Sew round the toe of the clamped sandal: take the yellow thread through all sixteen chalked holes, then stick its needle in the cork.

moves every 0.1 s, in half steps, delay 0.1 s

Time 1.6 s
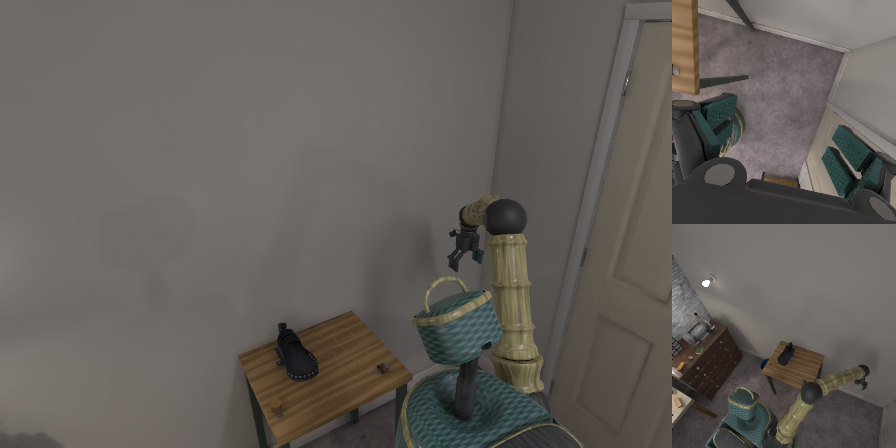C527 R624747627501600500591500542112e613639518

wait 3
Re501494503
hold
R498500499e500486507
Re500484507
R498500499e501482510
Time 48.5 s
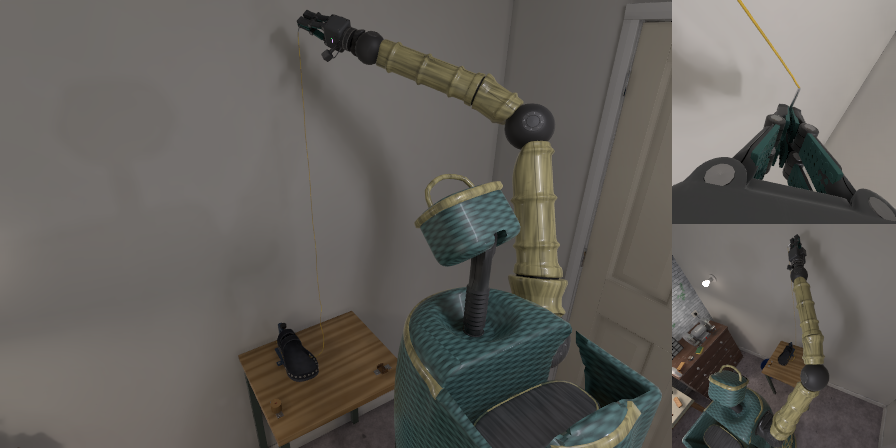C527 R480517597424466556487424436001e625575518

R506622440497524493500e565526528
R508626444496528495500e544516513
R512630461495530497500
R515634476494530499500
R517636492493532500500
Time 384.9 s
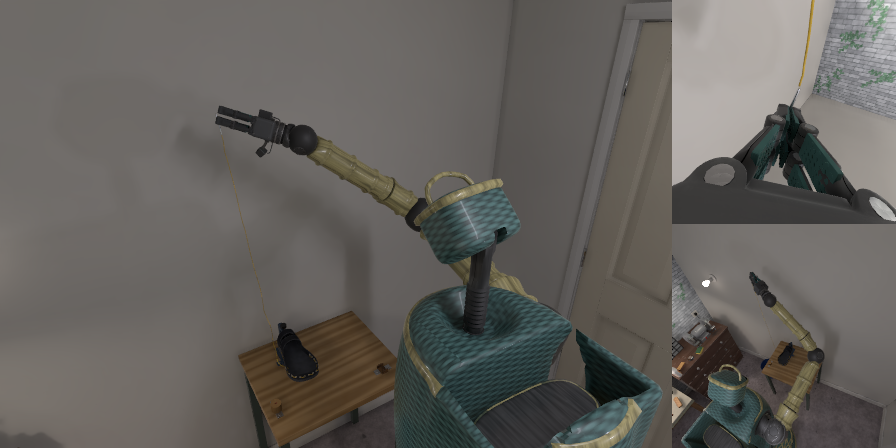C527 R418570549404471500507479403001e570657571

R500632507502496459500e561480516
R500634500501496456500e549482511
R503630490499498455500
R511628474496500456500
R520622459495504457500
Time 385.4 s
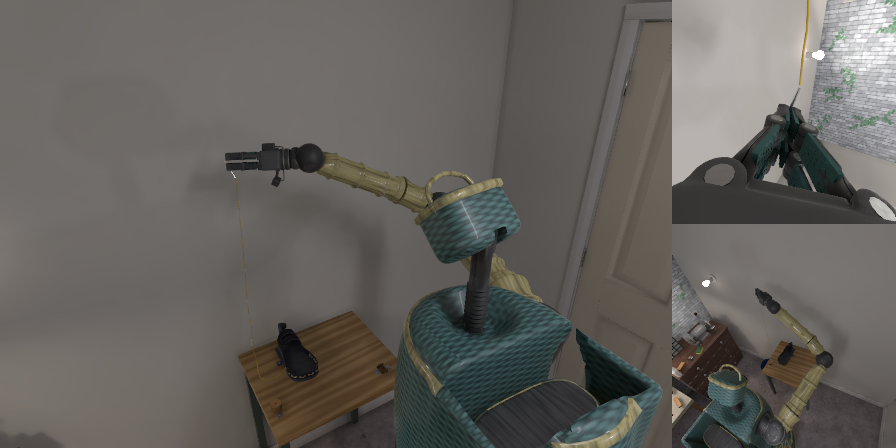C527 R419605550400507497501477403001e582654575

R532616451493508458500
R541610448487512459500e519484500
R550610456483516462500
R559612468481520465500
R570610481478524468500
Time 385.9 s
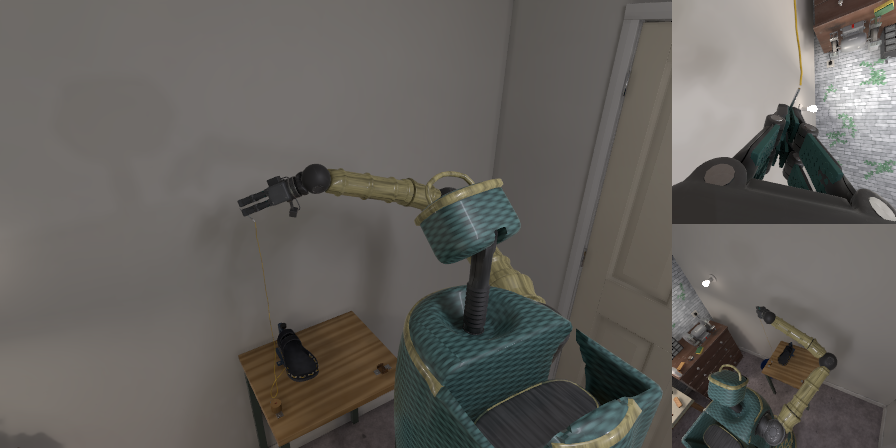C527 R430636538409541505481469407001e590651575

R575608492476526469500e538502507
R577606504476528469500e537510508
R577606516480528471500e540512508
R578608526484528472500e542510507
R575604534489528472500e541508506
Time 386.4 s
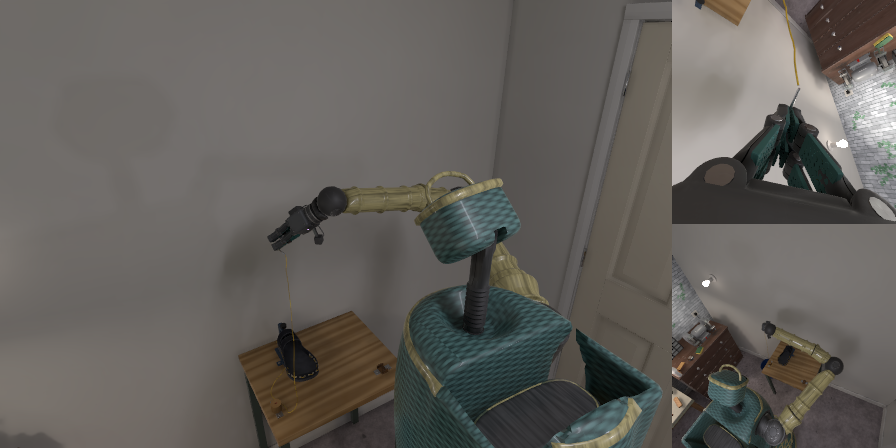C527 R453669539427567516448461424001e602654578

R575602543496530472500e535506505
R568602550503528472500e527504502
R562602556512528472500e516500500
R554602558518528474500e503498499
R541608541523528474500e473498498
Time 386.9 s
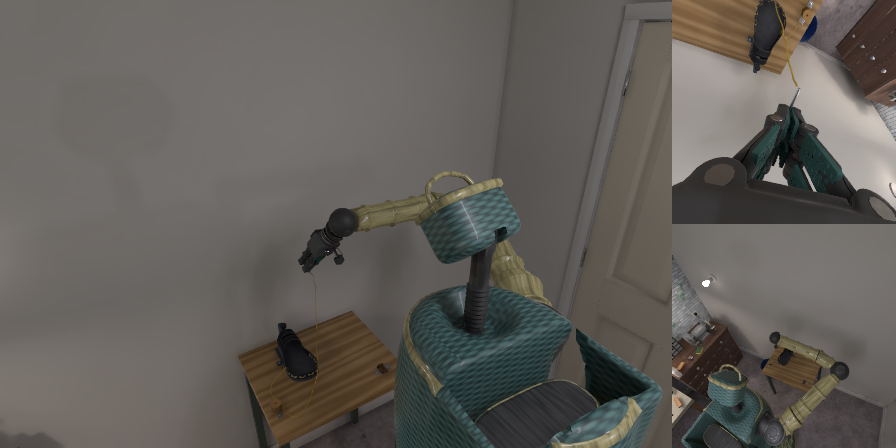C527 R470694551449579534425478438001e609655579

R525616517526530476500e441502497
R495616485526532481500e393508491
R470612461522534483500e358518484
R448604450513536487500
R435598449504538493500
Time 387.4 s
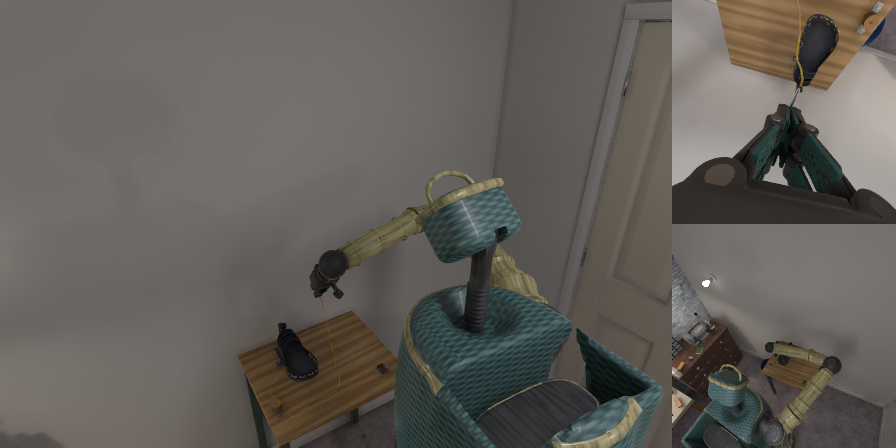C527 R469726548480577561407505464001e581659576

R427594458492540498500
R425592469483542501500
R428594484475544506500
R429592497469542509500
R434592509462540512500
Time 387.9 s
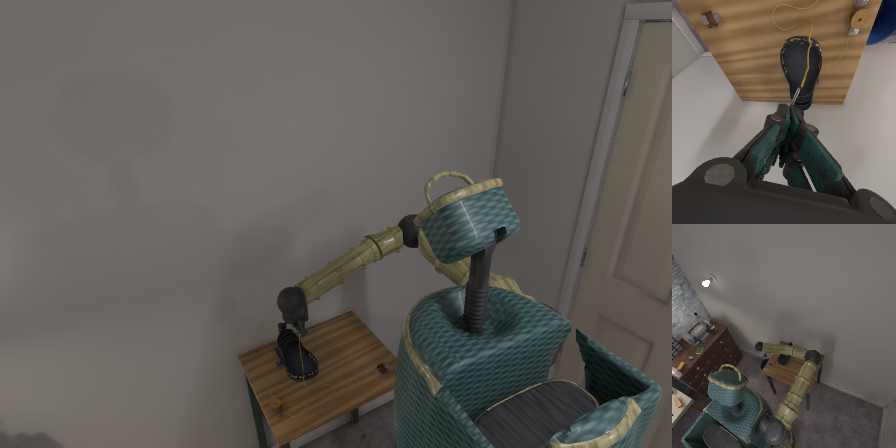C527 R452749542501584553400503499001e554681568

R438590521461540514500e483608490
R444590531460538516500
R448590539459536517500
R452592548459536517500
R462596554459534517500
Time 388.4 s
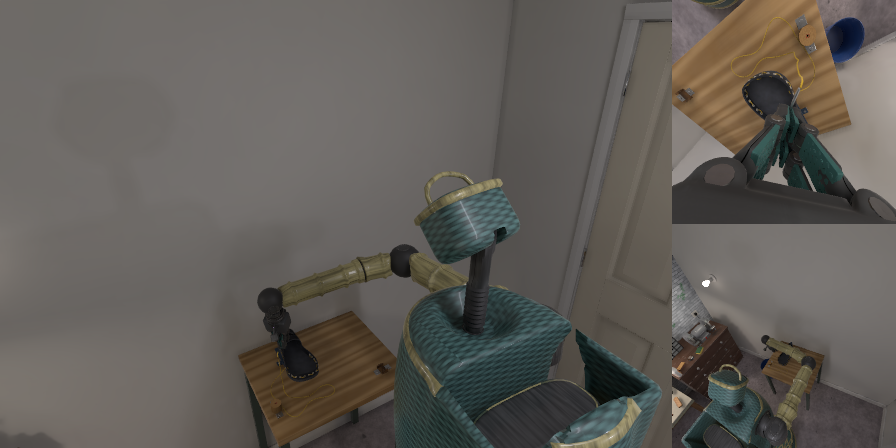C527 R436776550504599514408499538001e551707564

R492600544464530518500
R526594527469526516500
R554568507481516512500e578568517
R567544489
R560536482
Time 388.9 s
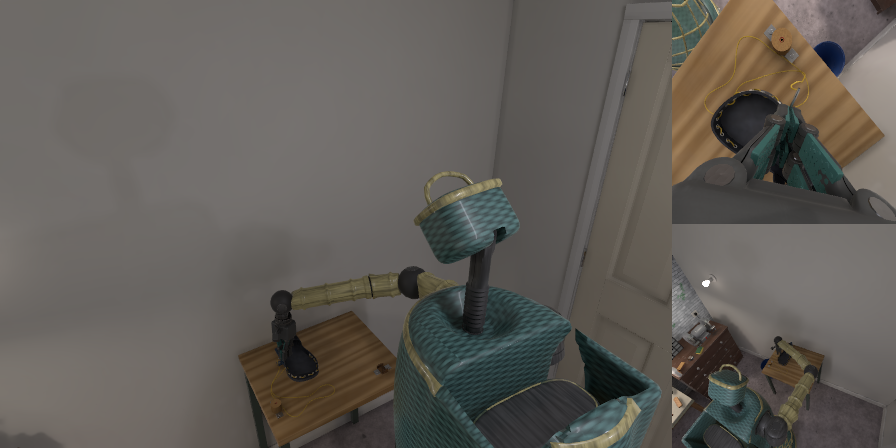C527 R441796555495599491417500555001e566726566

R542540485498500499500
R520540494
R507536500
R502524501
R500514500
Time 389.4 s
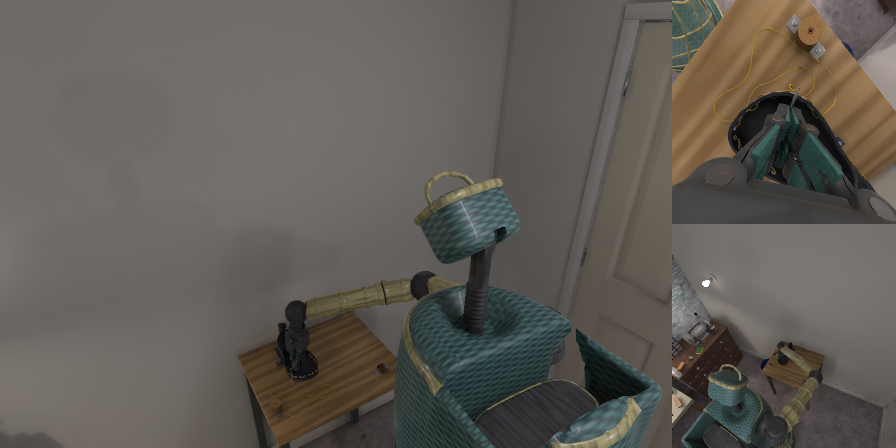C527 R449806553495599491417501555001e571731567

hold
hold
hold
hold
hold
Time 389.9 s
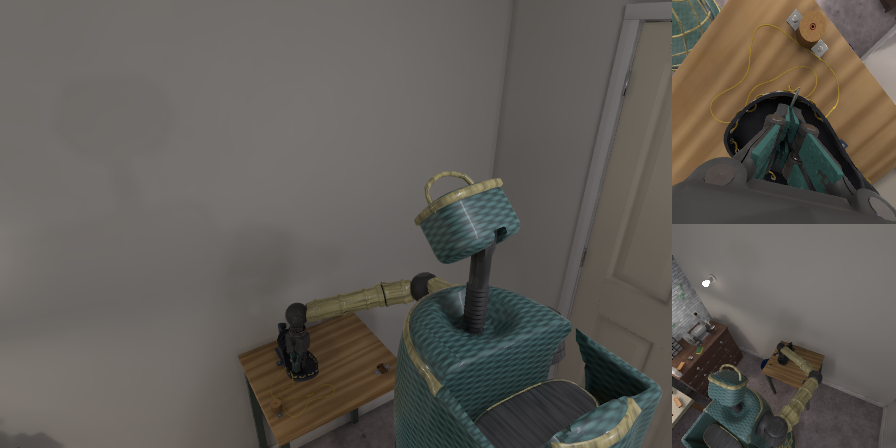C527 R449807553495599491417501555001e571731567

hold
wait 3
R500504500
R500508500
R499510497502500501500
R499510497
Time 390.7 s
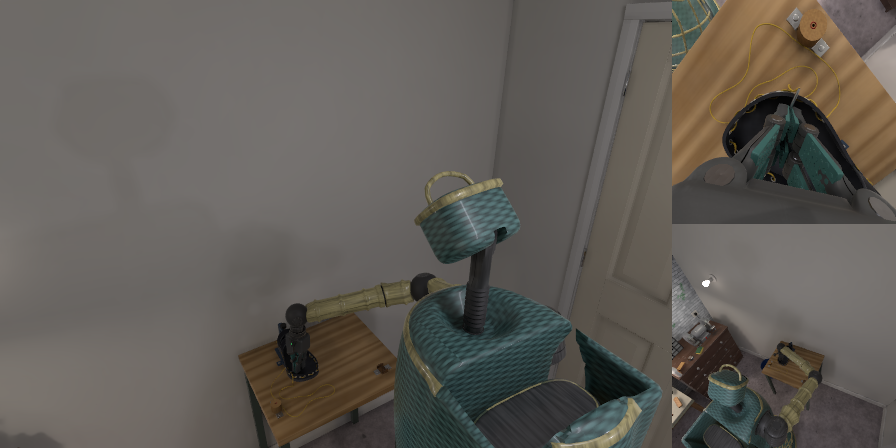C527 R449808553494599491417500555001e571731566

hold
R500502500500500500510
R500502500500500500506
hold
hold
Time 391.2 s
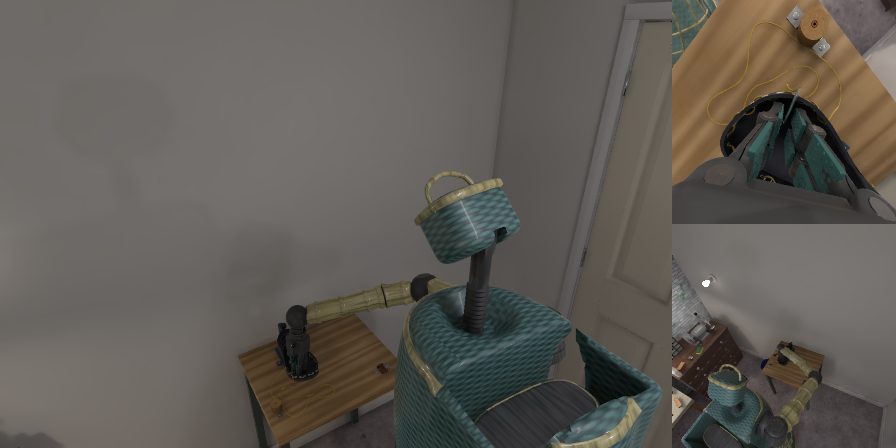C527 R449809553494599491417500555012e571732566

R500498500
R500492500
R498484499
R498472496501500498500
R495462492504500498500
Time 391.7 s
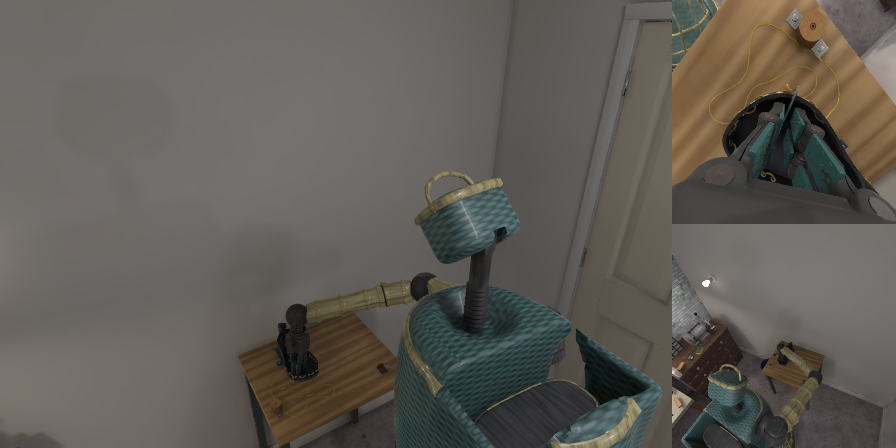C527 R449805552495600492417500555012e571730567

R490456485505500496500
R485460475506500494500
R476470462509500494500e458484488
R468484452511500493500e444490480
R466494451511500493500
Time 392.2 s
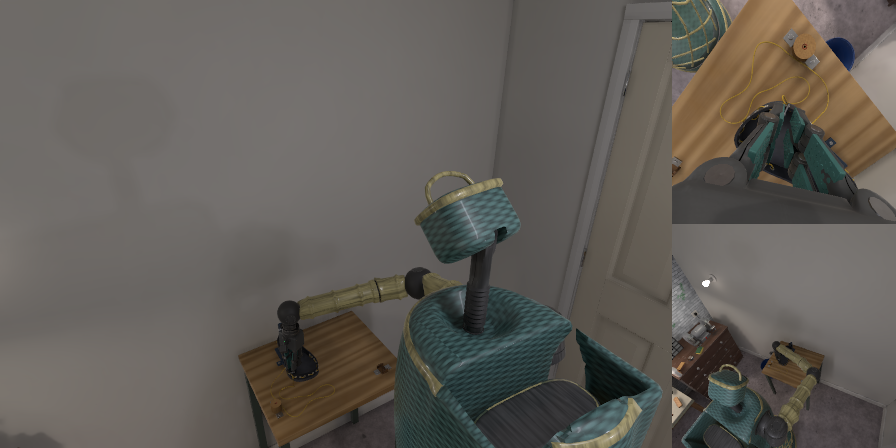C527 R443797544500600500417500555012e562725565

R470500456509500494500
R483502471506500494500
R489502484504500498500
hold
R499500497
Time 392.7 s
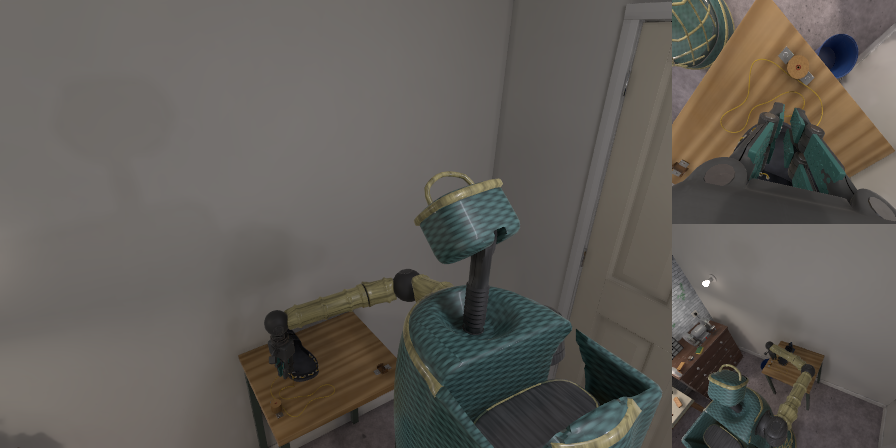C527 R439797538503600504417500555012e554723562

hold
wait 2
R500504500508500495500
R501508503516500489500
R502512501525500482500
R502514501531500479500
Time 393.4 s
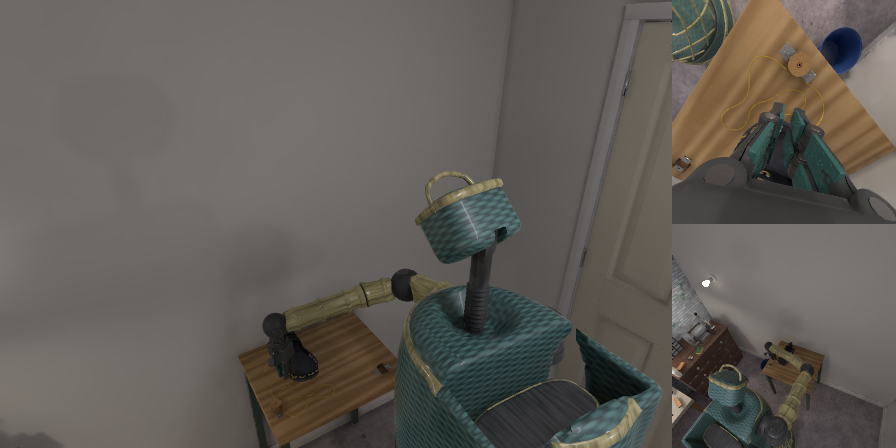C527 R439799539510598515417500555012e548721559

R503514502532498478500
R504516505531498479500
R504518505533500480500
R504518505533500480500
R502518501524500484500
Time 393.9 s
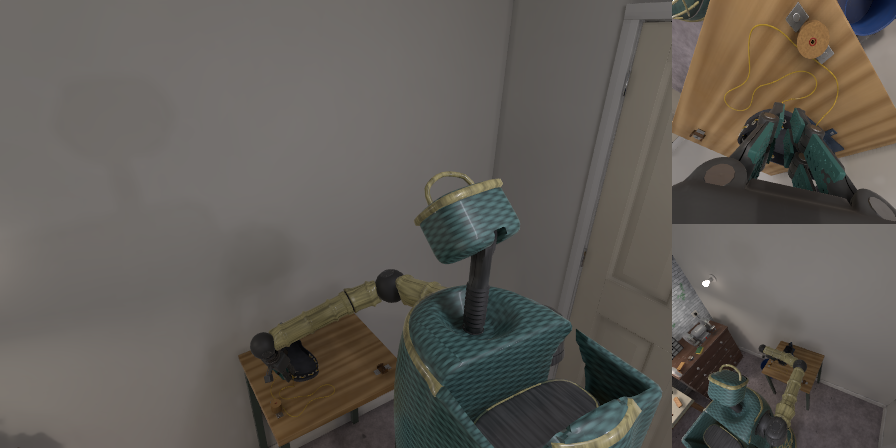C527 R441804540528586543416500555012e534717550

R500516500512500491500
R500508500507500497500
hold
hold
R500500500500500500488
